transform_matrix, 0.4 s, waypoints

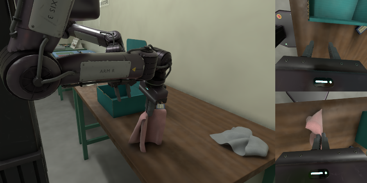R 307 -47 146, 0 24 -97, 0 97 24, 3. L 310 176 133, 18 0 -98, 98 1 18, 42. Base. Camera -32 -578 446, 46 83 -33, 88 -48 0
right matrix: -1.000 -0.001 -0.001 0.307 -0.001 0.971 0.238 -0.047 0.001 0.238 -0.971 0.146; gripper: 0.003
left matrix: -0.009 0.984 0.178 0.310 1.000 0.009 -0.003 0.176 -0.005 0.178 -0.984 0.133; gripper: 0.042
base: 0.000 0.000 0.000

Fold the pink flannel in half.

right matrix: -1.000 -0.002 0.001 0.307 -0.001 0.972 0.236 -0.046 -0.002 0.236 -0.972 0.146; gripper: 0.005
left matrix: -0.008 0.983 0.184 0.311 1.000 0.008 -0.002 0.174 -0.003 0.183 -0.983 0.132
